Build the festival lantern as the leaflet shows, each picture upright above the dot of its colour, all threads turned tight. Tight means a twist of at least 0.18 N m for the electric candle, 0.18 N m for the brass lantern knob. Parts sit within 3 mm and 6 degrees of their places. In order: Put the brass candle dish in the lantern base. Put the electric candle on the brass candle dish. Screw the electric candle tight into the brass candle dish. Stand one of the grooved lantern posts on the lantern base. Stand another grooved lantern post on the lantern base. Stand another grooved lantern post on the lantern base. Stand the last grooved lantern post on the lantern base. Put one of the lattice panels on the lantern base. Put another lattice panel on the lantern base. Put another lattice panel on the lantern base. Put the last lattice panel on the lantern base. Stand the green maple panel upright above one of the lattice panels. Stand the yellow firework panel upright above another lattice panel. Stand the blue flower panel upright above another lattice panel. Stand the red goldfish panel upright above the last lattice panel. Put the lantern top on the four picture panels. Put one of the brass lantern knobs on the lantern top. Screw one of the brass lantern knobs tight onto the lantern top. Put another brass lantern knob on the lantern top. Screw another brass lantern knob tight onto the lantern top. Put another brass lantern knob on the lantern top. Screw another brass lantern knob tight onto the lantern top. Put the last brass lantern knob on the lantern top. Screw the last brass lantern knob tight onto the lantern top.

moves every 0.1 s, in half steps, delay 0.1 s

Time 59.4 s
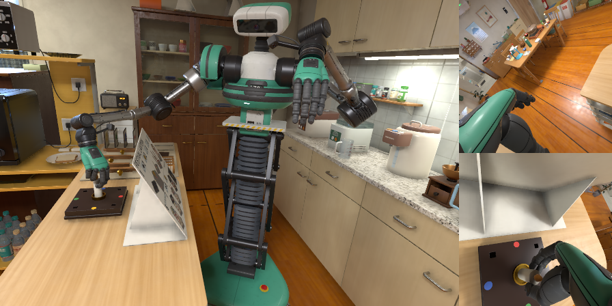C519 R382609464472595517573532440022t515528624i524565625m506565626r490541557l478540552e423549533 L541528404500600499524501597096t515512623i521394624m504394625r487393622l472396602e607530462

R495500496500616500500r500501499l500501499
R496500498500610500500t500510498i499495499m500495498r500501499e524532525
R496500498500572500500t500512497
R499500498m500494498r499501499
R500498500501504502500t501512497
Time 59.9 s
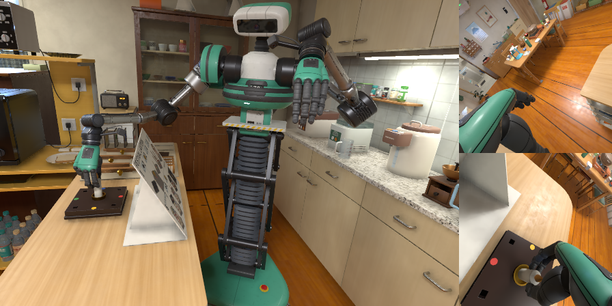C519 R382609464493595530504531405021t514528624i524565625m506564626r490542556l478542551e428557541 L542528404500600499524501597096t515512623i521394624m504394625r487393622l472396602e607530462

hold
hold
R500500500500492500500t501509498i499497499m500496499
R502500499500482500500t500503500i500499500m500499500
R503498501500462500500t500499500i500501500m500501500
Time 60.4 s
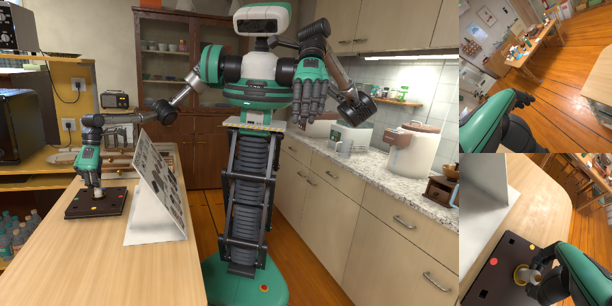C519 R382609464491595530508531405022t515528624i524565625m506564626r489543556l478542551e427557541 L541528404500600499524501597096t515512623i521394624m504394625r487393622l472396602e607530462

R503500501500440500500i500501500m500502500
R504500502502414499500t499498500i500502500m500503500
R505500504502394499500t499498500i500503500m500503500
R503498505500384500500t499495500i500506500m500506500r500499501l500499501
R503500505499380498500t500496500r500499502
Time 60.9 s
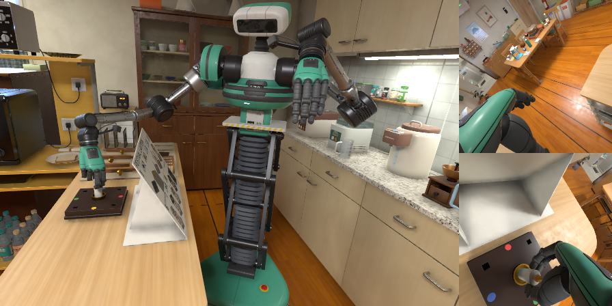C519 R382609464474594519566532432028t514525625i524568626m506568626r489543556l478542551e424552537 L541528404500600499524501597096t515512623i521394624m504394625r487393622l472396602e607530462

R502498506501380497500r500498506l501498505
R500498507501380497500t501499500r500499504l501499504
R498498508500380500500l501498504
R497500507500384500500r501498503l501499503
R498500504502404499500r501498503
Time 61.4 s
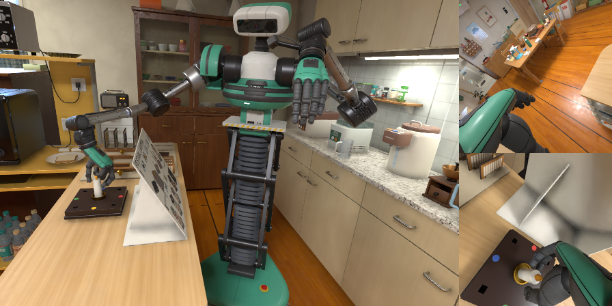C519 R382609465470595487591532525036t515522625i524572626m506572626r490541561l478539556e422544527 L541528403500600499524501597096t515512623i521394624m504394625r487393622l472396602e607530462

R499498503502426499500r500499503
R499498503502452499500l500500502
R498500501500474500500t500504500i500497500m501496500r500501502
R500500500t500506500i500495500m501494500r500501502
R500500500500498500500i500495500m500494500l500501501
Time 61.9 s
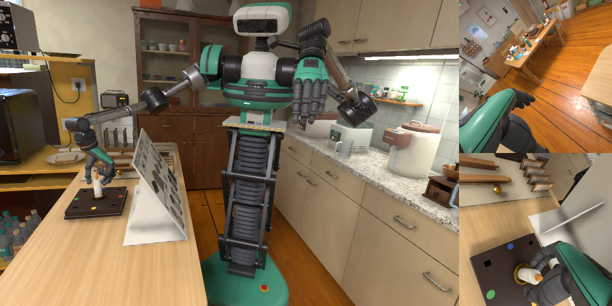C519 R382609464480595476569531565032t515523625i524571626m506570626r490539565l479538559e422542523 L541528404500600499524501597096t515512623i521394624m504394625r487393622l472396602e607530462

Rt500505500i500494500m500494500
Rt500501500i500499500m500498499
Rt500504499i500498499m500497498r500500499l500500499
Rt501509497i499497498m500495497r500500497l501500497
Ri499496499
R500498500500502500500t501509497i499495499m500494498r500500497l501501497
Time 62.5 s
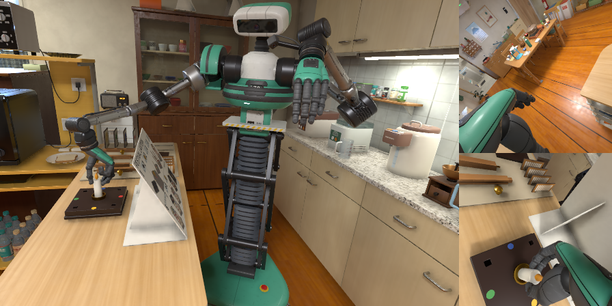C519 R382609464480595476569531566022t515529624i523566625m507566625r490540564l479539558e422542523 L541528403500600499524501597096t515512623i521394624m504394625r487393622l472396602e607530462

R502498499500514500500t500508498r500500497l501500497
R502498499500530500500r500500497l500500498
R503498498498560501500t501506499i500497500m499495499r500500497l500500498
R502498496499588503500r500500497l500500498
R502498496499602503500l500501498
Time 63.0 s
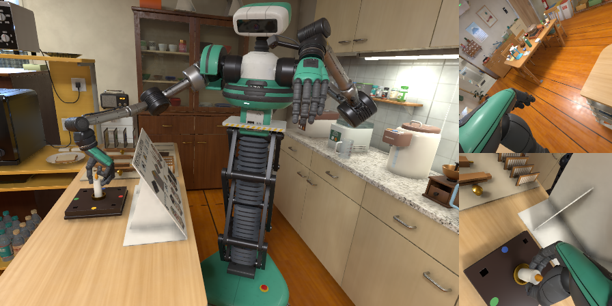C519 R382609465473595483585532542022t515529624i524566625m506566625r490540560l479540554e422542524 L541528403500600499524501597096t515512623i521394624m504394625r487393622l472396602e607530462

R501500494500604500500i499497499r500501498l500501498
R501500494498604501500
R501500494498606501500
R498500494498606501500t500508498r499501499l500501499
R497500495500606500500
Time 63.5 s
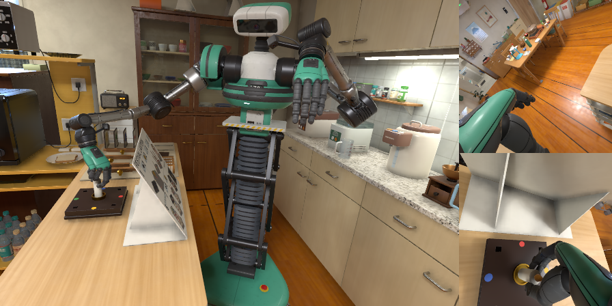C519 R382609464469595510584532456022t515528624i523566625m506565625r490541558l479541552e423548531 L541528404500600499524501597096t515512623i521394624m504394625r487393622l472396602e607530462

R497500495501604502500
R497500495501604502500r500502499
R496500498499604503500
R496500498498598501500
R497498499498564501500t501509498i500497499
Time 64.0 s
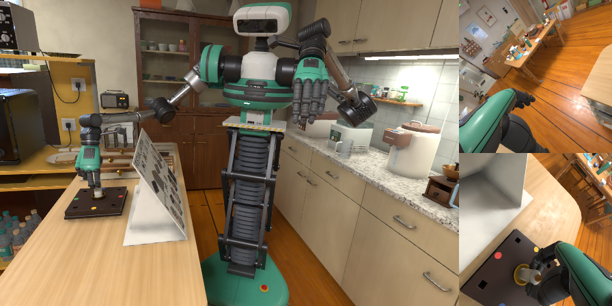C519 R382609464489595530516531406022t515528624i523566625m506565625r490543556l478542551e425555540 L541528404500600499524501597096t515512623i521394624m504394625r487393622l472396602e607530462

R499498498500526500500t501510497i500496499
Rt501511497m500495498
hold
Rt501508498i499497499m500496499
R502498499501494502500t500503500i500499500m500499500
R502498499501484502500t500499500i500501500m500501500
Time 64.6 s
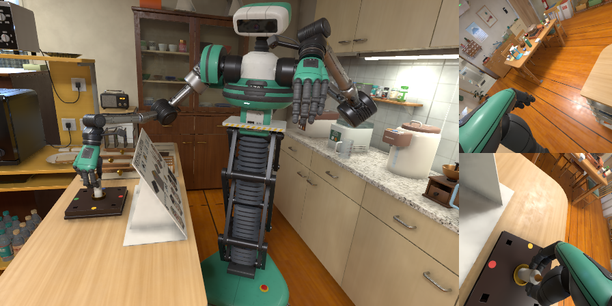C519 R382609464495595531497531405021t515528624i524565625m506565625r490543556l478542551e427557542 L541528404500600499524501597096t515512623i521394624m504394625r487393622l472396602e607530462

R503500501500462500500t500499500i500502500m500502500
R503500501502440499500t500498500i500502500m500503500
R504500502502414499500t500498500i500503500m500503500
R505498504502392499500t500495500i500505500m500506500r500499501l500499501
R503500505499382498500r500500503l500500503
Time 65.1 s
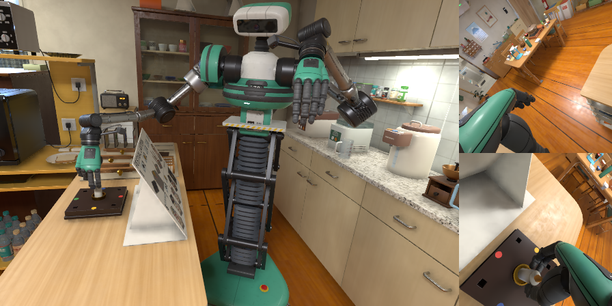C519 R382609464480594526544532416028t515525625i524568625m506568625r490543556l478542551e424552538 L541528404500600499524501597096t515512623i521394624m504394625r487393622l472396602e607530462

R502498506499380498500r500499504l500499504
R503498508501382497500r500499503
R502498506501382497500r500497504l501498504
R499500506502380499500r500498504
R497500507502384499500l501499503
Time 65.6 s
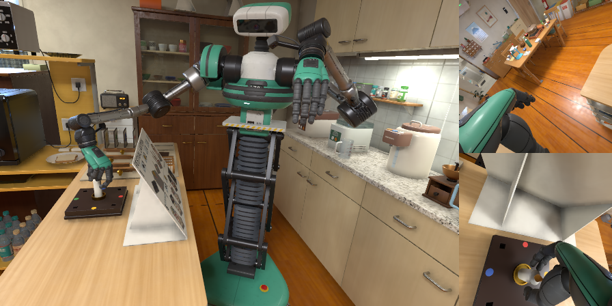C519 R382609464468595496595532497036t515521625i524572625m506573626r490540562l478540557e422544527 L541528404500600499524501597096t515512623i521394624m504394625r487393622l472396602e607530462

R497498507502402499500r500500502
R498498504499426498500r500500502l500500502
R499500503500454500500
R500500500500474500500t500503500i500498500m500497500
R500500500t500506500i500496500m500495500
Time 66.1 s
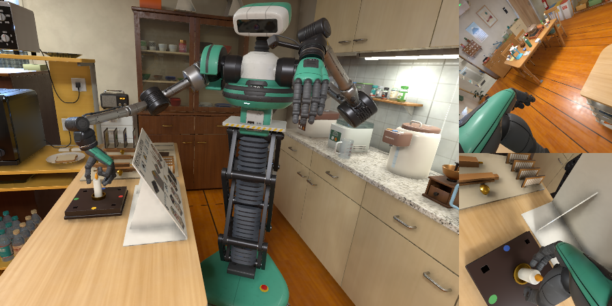C519 R382609465477595478576531556036t515521625i524572625m506573626r490540565l479539560e422542524 L541528403500600499524501597096t515512623i521394624m504394625r487393622l472396602e607530462

Ri500496500m500495500
Rt500505500i500496500m501495500
Rt500505500i500496500m501495500
Ri500496500m500496500
Rt500502499i499500500m500498499
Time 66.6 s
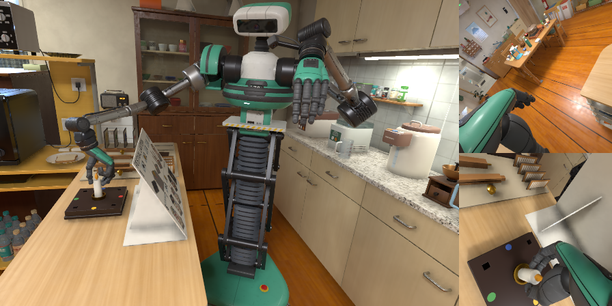C519 R382609465478595477574531560023t515528625i524566625m507566626r490540566l478539560e422542524 L541528404500600499524501597096t515512623i521394624m504394625r487393622l472396602e607530462

Rt500506498i499499499m500497498r500501499l501500499
Rt501511497i499497499m500495498r500500497l501500497
Rt501512497i499495499
R500498500500502500500m499494498r500500497l501500497
R500498500500512500500m499493498r500500497l501500497
R502498499500530500500
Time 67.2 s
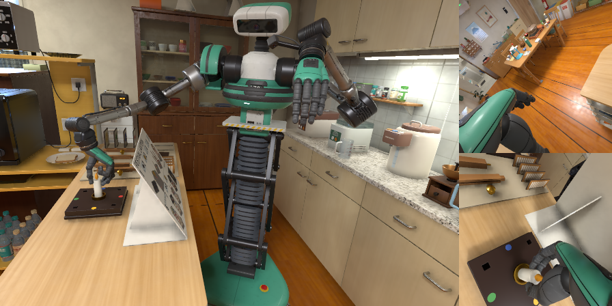C519 R382609465478595478576531558021t515529624i523566625m506566626r490540561l479539556e422542524 L541528403500600499524501597096t515512623i521394624m504394625r487393622l472396602e607530462

R503500498500560500500t501507498i500497499m500495498r500500497l500500498
R504500495499588503500r500501497l500500498
R504500495499602503500
R501498494498604501500i500498500l500501498
R499498496500606500500
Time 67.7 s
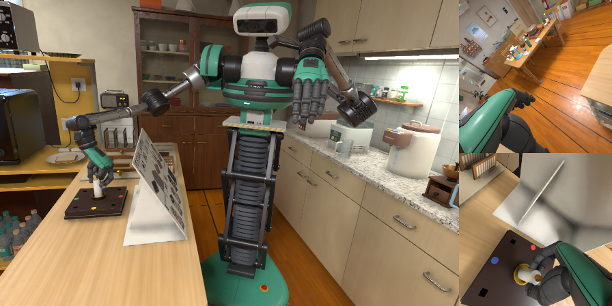C519 R382609464468595496595532501022t515528624i524565625m506565625r491540558l479539553e422544527 L541528404500600499524501597096t515512623i521394624m504394625r487393622l472396602e607530462

R499498496500606500500t501509498r499501499
R499500496498604501500
R498500497499604503500t501510498i499497499r500501499l500501499
R498500497501606502500t501511498i499496499m500495499r500501499e516532535
R498500497501606502500t502511497m500494498l500501499
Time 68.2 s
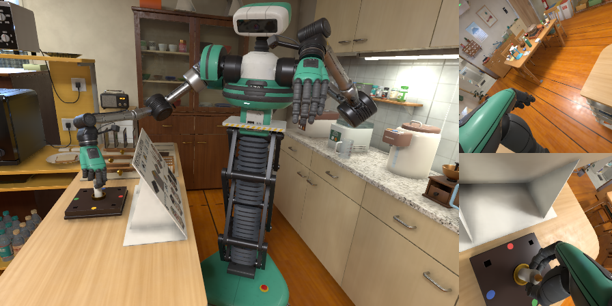C519 R382609464477595522557532424022t514529624i524566625m506565625r490541557l478541551e423551536 L541528404500600499524501597096t515512623i521394624m504394625r487393622l472396602e607530462

R496500498499604503500r500501499
R496500498499598503500
R499500498500564500500
R499500498500526500500
hold
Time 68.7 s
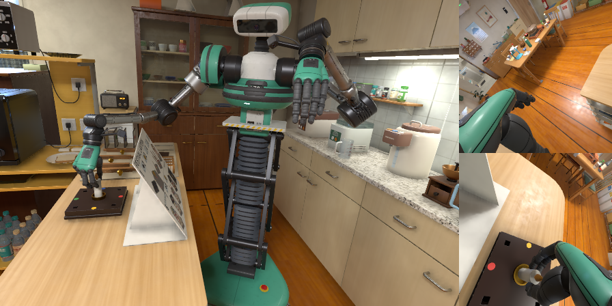C519 R382609464497595531490530405021t515529624i524565625m506565625r490542556l478541551e427557542 L541527404500600499524501597096t515512623i521394624m504394625r487393622l472396602e607530462

hold
R502498499501492502500t501509498i499497499m500496499
R503498501501482502500t500503500i500499500m500499500
R503500501502462499500t500499500i500501500m500501500
R503500501502442499500t500499500i500501500m500502500
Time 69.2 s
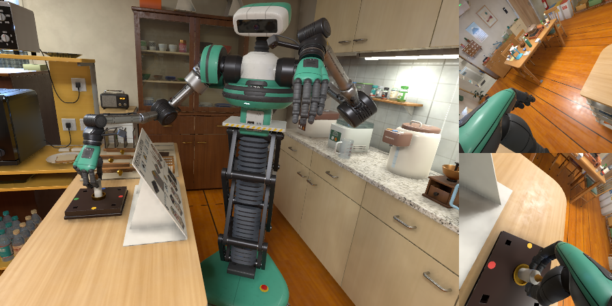C519 R382609464494595531498531405022t515528625i524566625m506565625r490542556l478541551e427557543 L541528404500600499524501597096t515512623i521394624m504394625r487393622l472396602e607530462

R504500502502420499500t500498500i500502500m500503500
R504498502500404500500t499498500i500503500m500503500
R505498504499396498500t499495500i500505500m500505500r500499502l500499501
R503498505499394498500r500497503
R502500506501394497500t500497500i500503500m500503500r500499506l501498505
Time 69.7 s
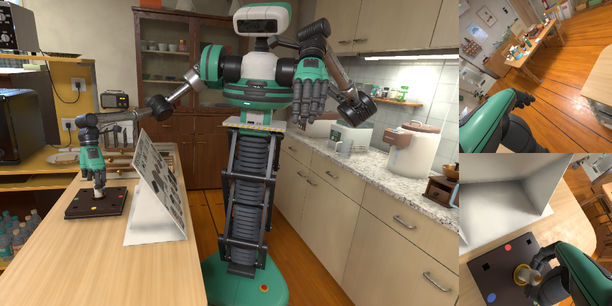C519 R382609464474595519565532431032t515523625i524570625m506570625r490542557l478541551e423551538 L541528404500600499524501597096t515512623i521394624m504394625r487393622l472396602e607530462

R501500504502394499500r500499504
R501498504500396500500
R499498506499396498500r500500502l500500502
R497498507501394497500r500500502l500500502
R497500507502396499500
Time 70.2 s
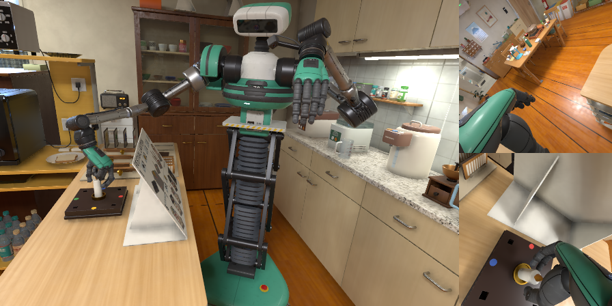C519 R382609464469595492594532511035t515522625i524572625m506572625r490540562l479539556e422545528 L541528403500600499524501597096t515512623i521394624m504394625r487393622l472396602e607530462

R498500504500412500500r500500502l500500502
R499500503500430500500r500500502
R498498501500454500500r500500502l500500502
R498498501500474500500t500504500i500497500m500497500
Rt500506500i500495500m500495500
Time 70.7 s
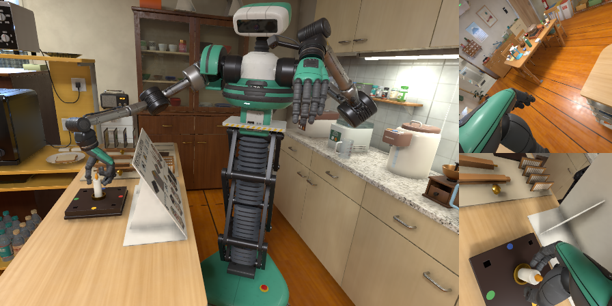C519 R382609465480595476569532565035t515522625i524572625m506572625r490540565l478539559e421542524 L541528404500600499524501597096t515512623i521394624m504394625r487393622l472396602e607530462

Rt500506500m500495500
Rt500505500i500495500m500495500
Rt500504500i500495500m500495500
Rt500502499i499500500m500499499
Rt501506498i499499499m500498498r500500499l501500499
Rt501511497i499497499m500496498r500500497l501500497
